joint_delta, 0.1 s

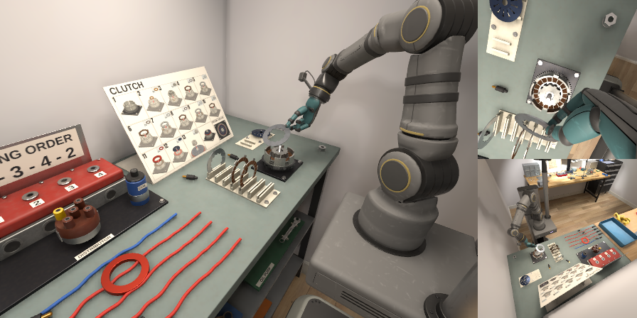R joints 38 10 -7 110 32 75 63, 390 -138 153, 45 82 -36, -22 -29 -93, 0, tips 13 34 104, 15 44 105, 6 38 53. Torso joints 492. Base. Camera 121 536 452, 48 -72 -51, -82 -57 3

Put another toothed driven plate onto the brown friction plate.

R548477468611628439469500t501508498i501492497m500499501
